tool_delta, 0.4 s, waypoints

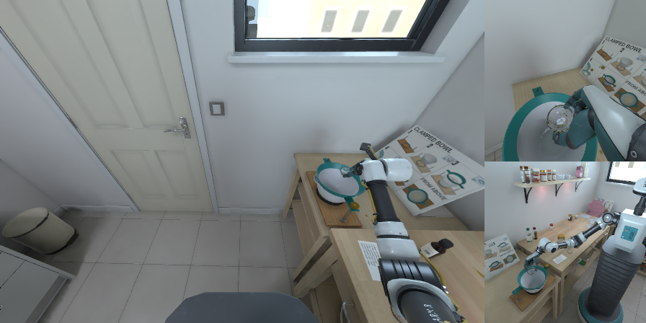R 488 525 521, -32 87 38, 75 -1 66, 35, tips 15 12 124, 15 78 125, 7 45 63, -10 43 56, -22 42 51. Base. Head 0 41. Camera 719, 0 66 75, 100 0 0

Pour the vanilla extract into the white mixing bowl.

R496505500506449481485t501513499i502488499m500500500r500500500l501500500 B500500500
